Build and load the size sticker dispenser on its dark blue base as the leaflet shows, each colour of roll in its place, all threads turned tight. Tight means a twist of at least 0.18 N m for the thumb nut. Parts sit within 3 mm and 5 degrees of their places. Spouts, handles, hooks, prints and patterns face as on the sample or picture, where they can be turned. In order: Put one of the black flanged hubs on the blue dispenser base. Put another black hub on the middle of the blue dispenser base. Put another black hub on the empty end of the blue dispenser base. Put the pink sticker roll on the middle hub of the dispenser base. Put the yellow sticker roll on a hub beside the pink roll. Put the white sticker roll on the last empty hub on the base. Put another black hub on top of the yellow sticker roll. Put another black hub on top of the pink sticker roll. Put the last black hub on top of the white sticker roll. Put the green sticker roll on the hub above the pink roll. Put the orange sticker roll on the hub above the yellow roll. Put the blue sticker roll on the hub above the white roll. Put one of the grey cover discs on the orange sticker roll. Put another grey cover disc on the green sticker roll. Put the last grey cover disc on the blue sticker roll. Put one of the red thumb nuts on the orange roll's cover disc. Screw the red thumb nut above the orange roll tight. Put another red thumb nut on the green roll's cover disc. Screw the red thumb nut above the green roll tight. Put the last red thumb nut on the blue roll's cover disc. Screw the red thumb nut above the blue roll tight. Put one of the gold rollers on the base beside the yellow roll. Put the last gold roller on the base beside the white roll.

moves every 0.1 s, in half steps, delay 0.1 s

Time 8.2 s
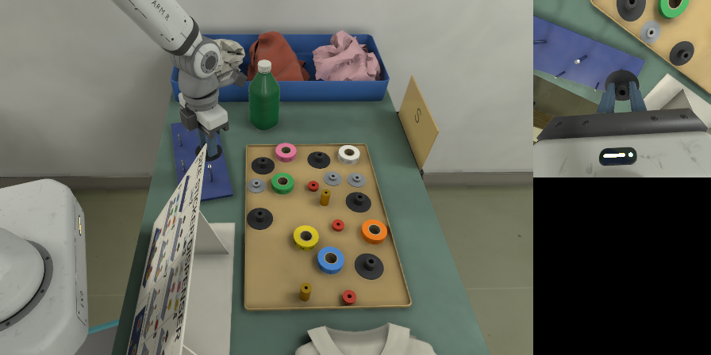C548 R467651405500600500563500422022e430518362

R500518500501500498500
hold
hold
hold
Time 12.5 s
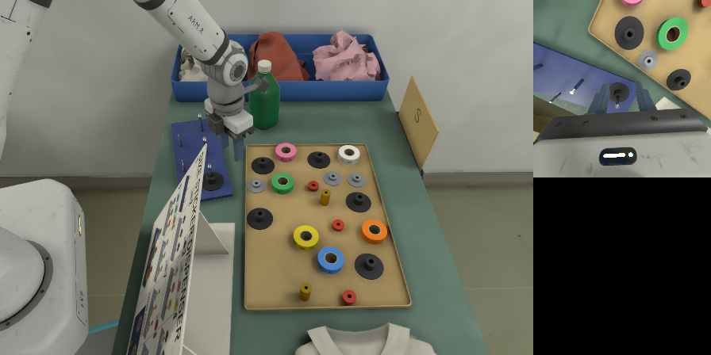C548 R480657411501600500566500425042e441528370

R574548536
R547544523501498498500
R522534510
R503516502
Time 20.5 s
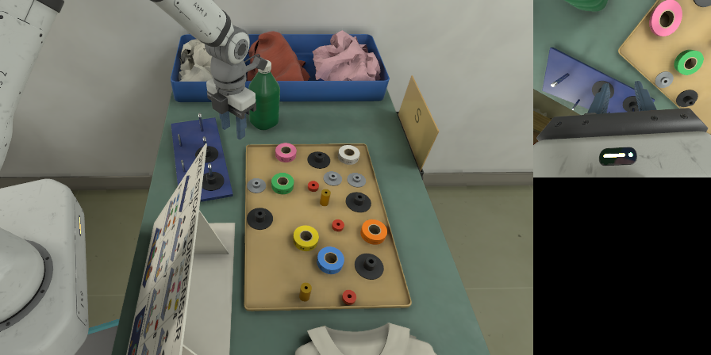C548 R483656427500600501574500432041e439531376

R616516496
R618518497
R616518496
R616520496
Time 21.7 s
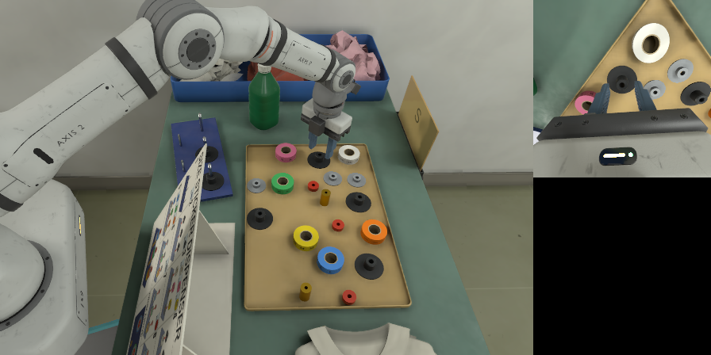C548 R534670425500600501573500432041e469566376

hold
hold
R500506500500502500500
R500514500
R500522500
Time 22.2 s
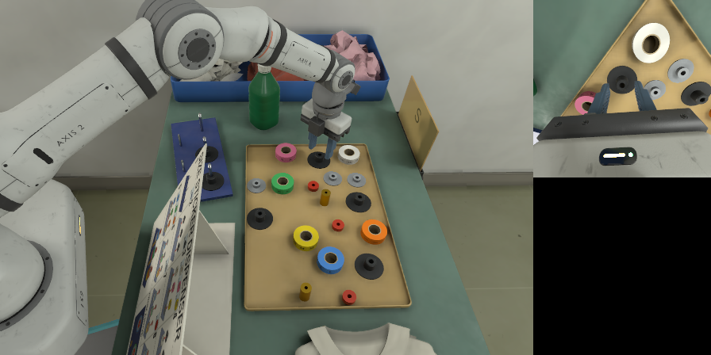C548 R534670425500600501573500431041e469566376

R500524500500500500489
R500524500
R500520500
R500512500
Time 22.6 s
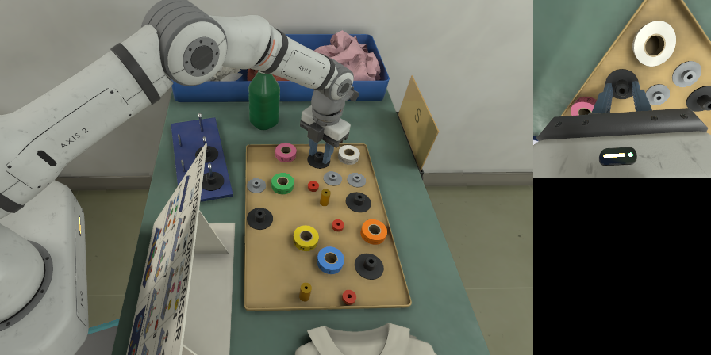C548 R534675426500600501572500431030e470570377

hold
hold
R500498500500500500488
hold
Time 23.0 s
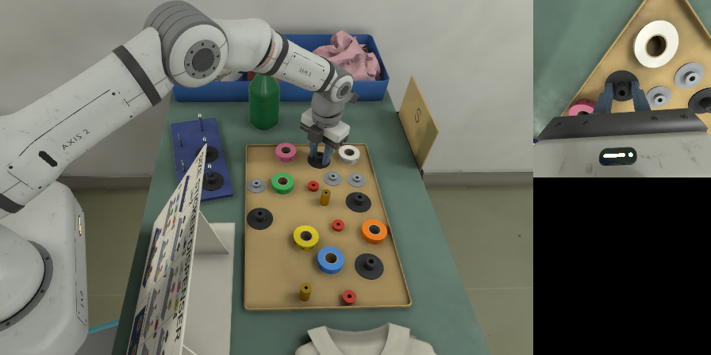C548 R534676426500600501572500431026e470571377

hold
hold
R498500499500500500495
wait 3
R500486500
R497472501
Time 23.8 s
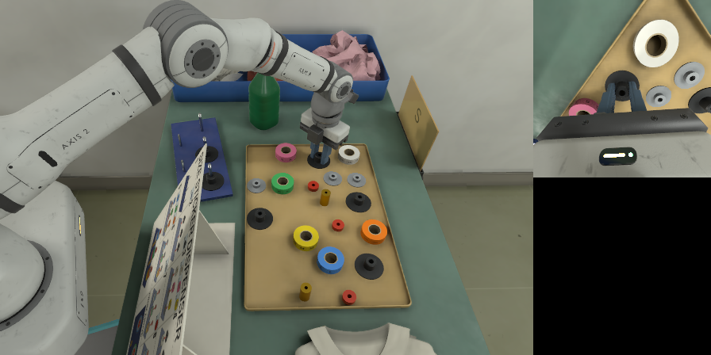C548 R534676425500600501572500431022e470571377

R478452501
R453442501498498499500
R423444501498496499500
R400458502500494500500
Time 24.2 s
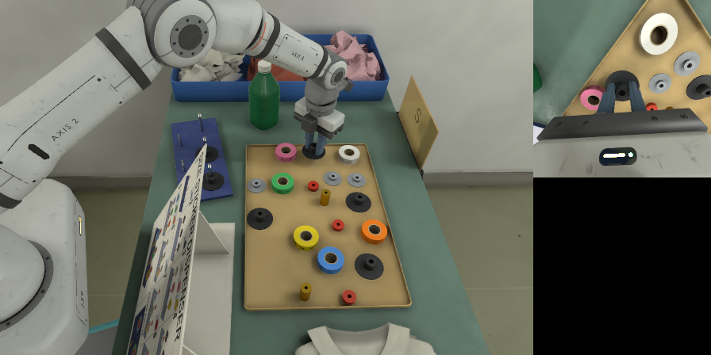C548 R528667426501600500573500432022e466562377

R388472506
R386476510499496502500
R389478516499494502500
R389478524499494502500
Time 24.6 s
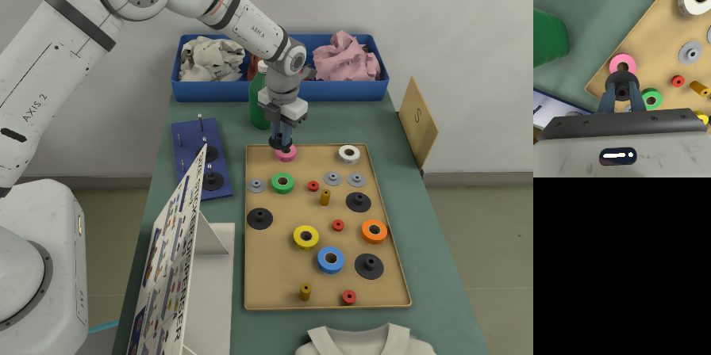C548 R506661427501600500575500434022e455546377

R390476531500494500500
R391476536500494500500
R396478544502494501500
R399478550501494503500
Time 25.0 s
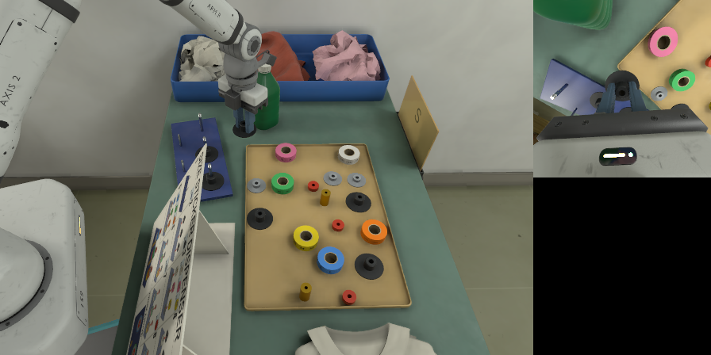C548 R484656434501600500578499437022e442536379

R402478557499494502500
R405482560
R415494559500496500500
R430506549
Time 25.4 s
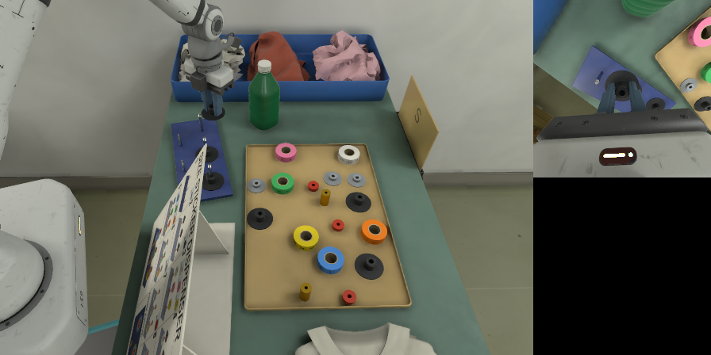C548 R464653445501600500580500440022e431533384

R454518531502498501500
R479524516
R495518504
hold
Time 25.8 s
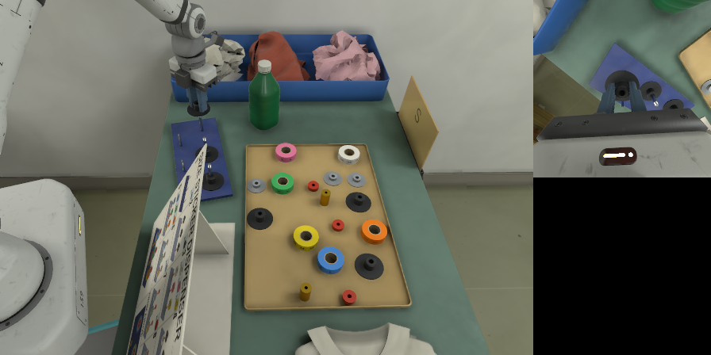C548 R456656451500600501581500441022e426535388

hold
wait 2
R500506500
R500514500
R499518502497500498500
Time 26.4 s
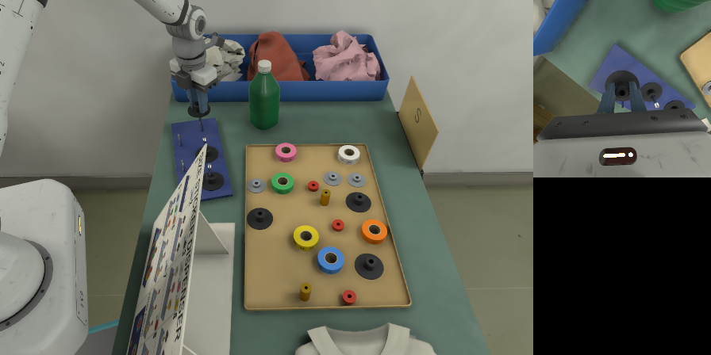C548 R456657451500600501581500441022e426536389

R499516502494500494500
R497514501495500493500
R497512501497500494500
R497512501498500496500
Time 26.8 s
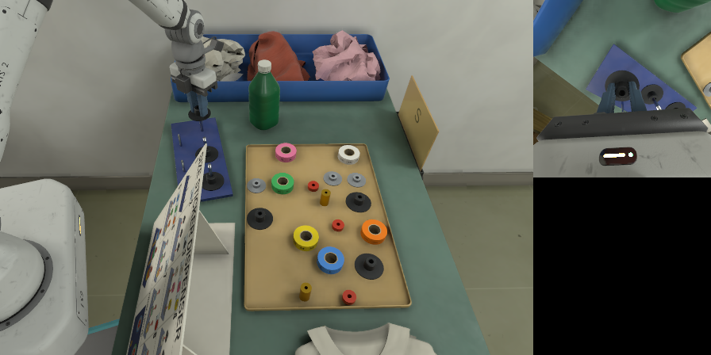C548 R456660451503600498581497441022e426538391

R497512501
R498514499503500506500
R501512498507500511500
hold
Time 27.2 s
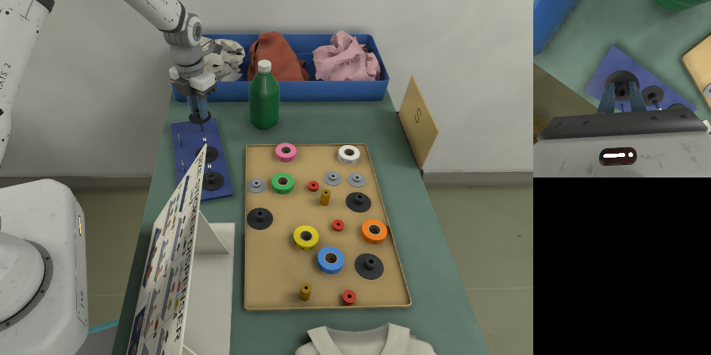C548 R456663451504600498581495441022e426540392

R501502498502500504500
R500498500
hold
hold
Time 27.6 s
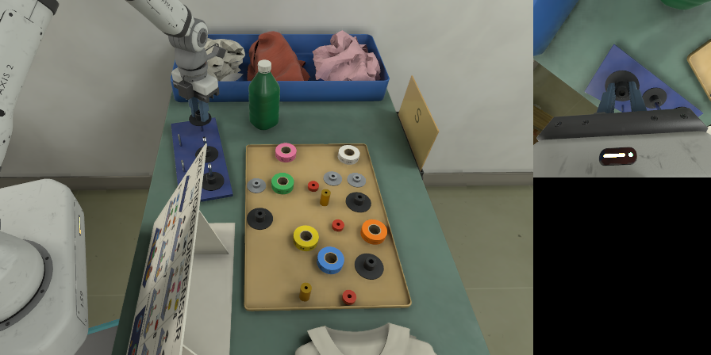C548 R456664451500600500581500441022e428540392

hold
R500508500
R500518500
R500530500
R500536500
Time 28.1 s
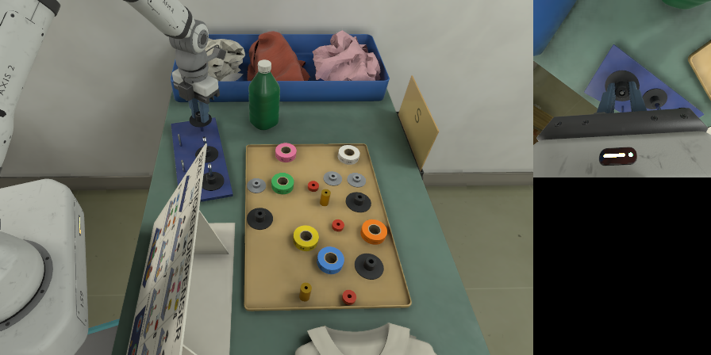C548 R456665451500600500581500441022e428541392

R498538499
R500532500
R500524500
R500516500500500500517
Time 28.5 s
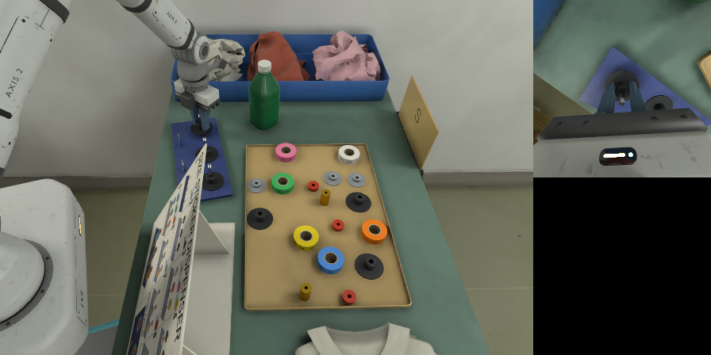C548 R456672451500600500581500441022e429545395

hold
hold
hold
hold
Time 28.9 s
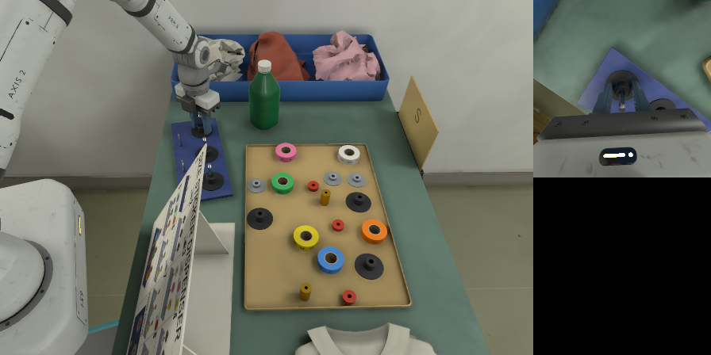C548 R456675451500600500581500441032e430546396

hold
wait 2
R500488500
R500470500
R500442500500498500500
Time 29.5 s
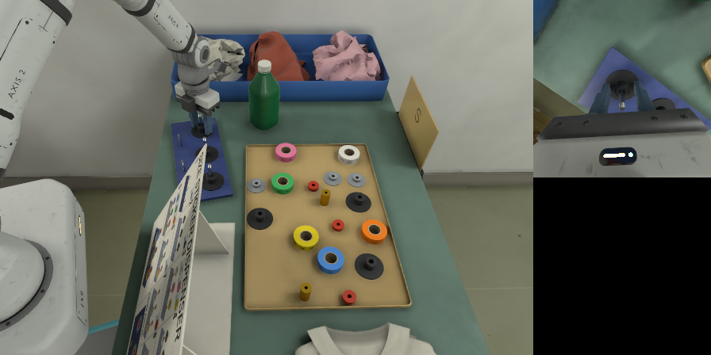C548 R456673451500600500581500441039e430546396

R503422499
R515422495500494500500
R533436487500492500503
R562462476500488500500
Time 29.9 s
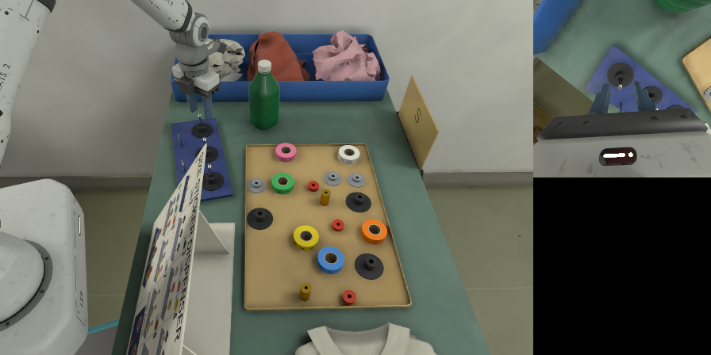C548 R458659450500600500583500444039e428538390

R591486467500486500520
R606508460500484500500
R609518459500484500522
R609520459501482498500
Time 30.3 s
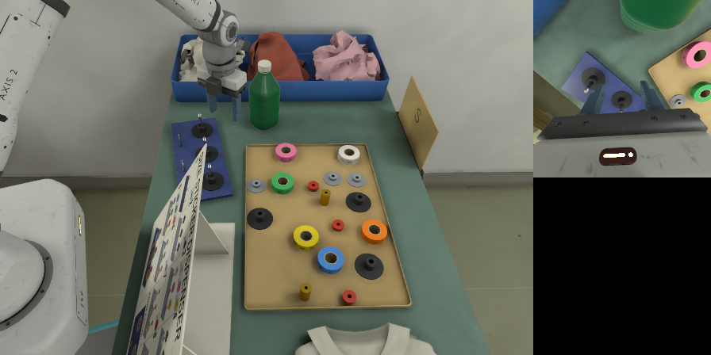C548 R473656445500600500587500451059e435538385

R609522459501482498500
R609524459501484498500
R605528462498484499500
R596534466498486499500
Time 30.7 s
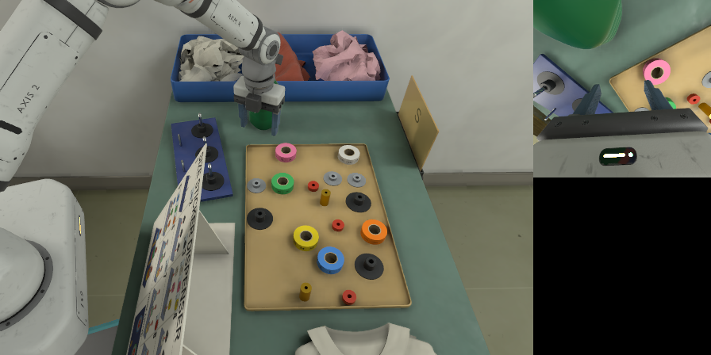C548 R498662436500600501593500463073e448544382

R582538471501488498500
R551536479
R525528489
R506518497498500499500
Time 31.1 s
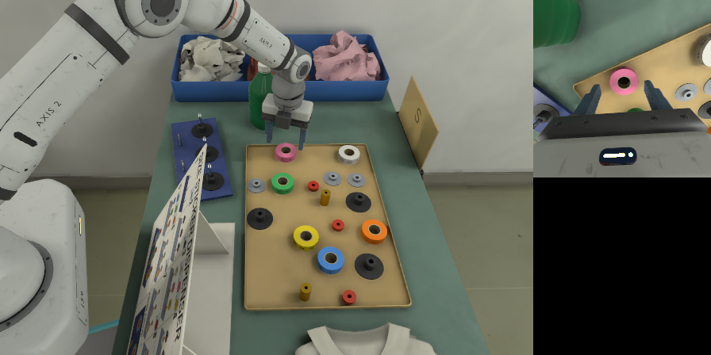C548 R512669430500600501595500469073e458553380

hold
hold
hold
hold
hold
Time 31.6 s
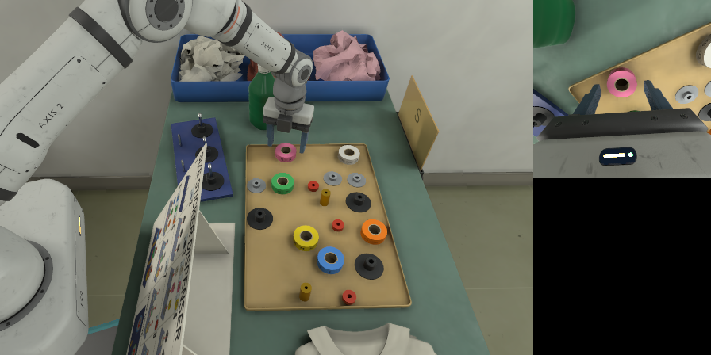C548 R513670430501600500595500469073e459555380

R500506500
R500512500
R500520500
R500522500500500500489
R500520500
